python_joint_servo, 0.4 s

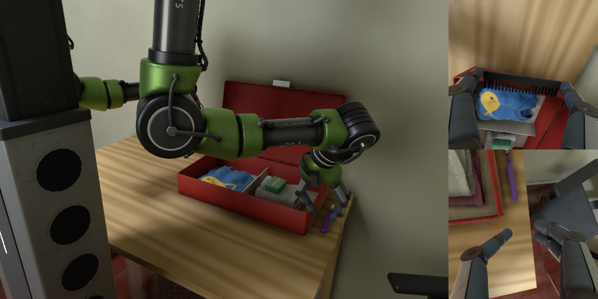R joints 39 -15 105 32 -105 44, 351 -354 117, 25 -11 -96, 10 -99 14, 36, tips 0 -27 146, 12 26 147, -12 26 147. L joints -16 -10 100 -24 -57 -142, 453 156 112, 0 1 -100, 96 26 0, 126, tips 0 71 145, 12 -71 147, -12 -73 146. Torso joints 766. Base. Camera -294 -544 527, 74 56 -39, 61 -79 2
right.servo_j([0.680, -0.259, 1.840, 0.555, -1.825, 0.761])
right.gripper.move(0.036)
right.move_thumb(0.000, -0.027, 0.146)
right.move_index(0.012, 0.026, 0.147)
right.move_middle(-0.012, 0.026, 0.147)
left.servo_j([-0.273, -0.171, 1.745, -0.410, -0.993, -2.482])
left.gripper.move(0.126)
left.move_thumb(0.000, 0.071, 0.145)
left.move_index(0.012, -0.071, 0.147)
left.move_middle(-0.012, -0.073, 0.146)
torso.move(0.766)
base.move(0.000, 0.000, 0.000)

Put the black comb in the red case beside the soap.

right.gripper.move(0.035)
right.move_index(0.012, 0.027, 0.147)
left.servo_j([-0.423, -0.130, 1.717, -0.471, -1.059, -2.341])
left.gripper.move(0.112)
left.move_thumb(0.000, 0.063, 0.148)
left.move_index(0.012, -0.066, 0.148)
left.move_middle(-0.012, -0.065, 0.148)
